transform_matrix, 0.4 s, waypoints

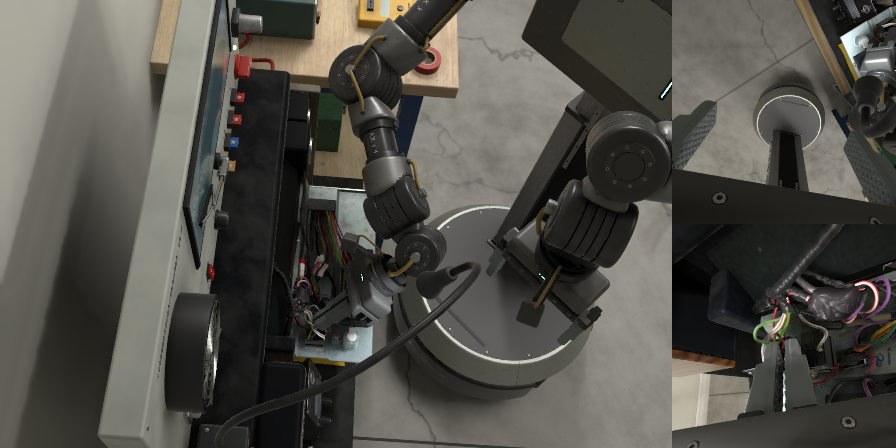R 666 -65 48, 75 -23 -62, -56 -73 -40, 4. L 549 167 381, 0 0 -100, 0 -100 0, 110. Camera 1022 233 1271, -36 -30 -88, -74 67 7
right matrix: 0.362 -0.557 0.748 0.666 -0.650 -0.725 -0.225 -0.065 0.668 -0.405 -0.625 0.048; gripper: 0.004
left matrix: 1.000 0.000 0.000 0.549 0.000 -1.000 0.000 0.167 0.000 0.000 -1.000 0.381; gripper: 0.110

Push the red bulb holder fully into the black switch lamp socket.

right matrix: 0.348 -0.453 0.821 0.663 -0.470 -0.842 -0.265 -0.064 0.811 -0.293 -0.506 0.051; gripper: 0.000
left matrix: 1.000 0.000 0.000 0.549 0.000 -1.000 0.000 0.166 0.000 0.000 -1.000 0.381
